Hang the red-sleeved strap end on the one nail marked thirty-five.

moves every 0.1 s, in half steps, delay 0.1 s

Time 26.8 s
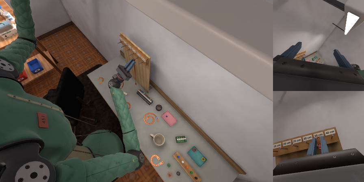C562 R484658393567442547560504420014e480716248 L409552421593507465469468410110e286651441

R507502501
R506502503
R507502504
R509502503
R509502503
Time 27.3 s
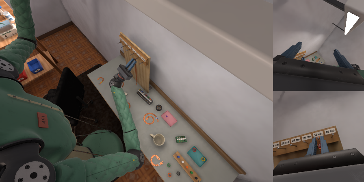C562 R486659394567442547560504420014e480716248 L409552421593507465469468410110e286651441

R509502503
R506502503
hold
hold
hold
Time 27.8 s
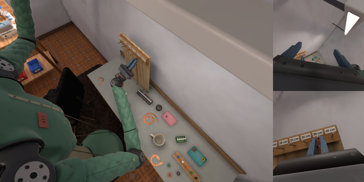C562 R487659395567442547560504420014e481715249 L409552421593507465469468410110e286651441

hold
hold
hold
hold
hold
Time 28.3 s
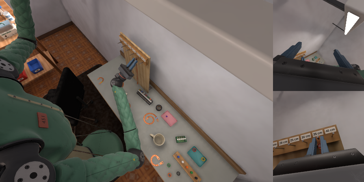C562 R487659395567442547560504420014e481715249 L409552421593507465469468410110e286651441

hold
hold
hold
hold
hold
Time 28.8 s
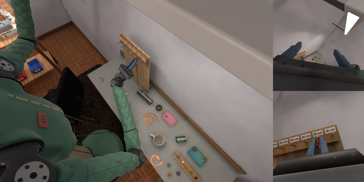C562 R487659395567442547560504420014e481715249 L409552421593507465469468410110e286651441

R501502499
R501504499500500500530
hold
hold
R501500496
